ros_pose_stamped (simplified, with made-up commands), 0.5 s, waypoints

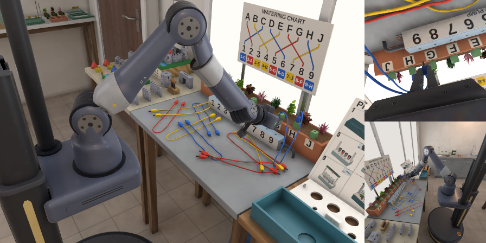R 674 -172 936, 87 7 -48, -8 100 0, 12. Base. Camera -159 -787 1532, 48 70 -53, 83 -55 1
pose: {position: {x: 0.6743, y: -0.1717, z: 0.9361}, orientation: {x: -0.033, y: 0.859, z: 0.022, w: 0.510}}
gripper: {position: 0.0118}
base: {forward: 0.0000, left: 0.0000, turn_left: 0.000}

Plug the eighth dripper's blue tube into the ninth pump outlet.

pose: {position: {x: 0.6736, y: -0.1718, z: 0.9084}, orientation: {x: -0.033, y: 0.859, z: 0.022, w: 0.510}}
gripper: {position: 0.0004}
base: {forward: 0.0000, left: 0.0001, turn_left: 0.000}
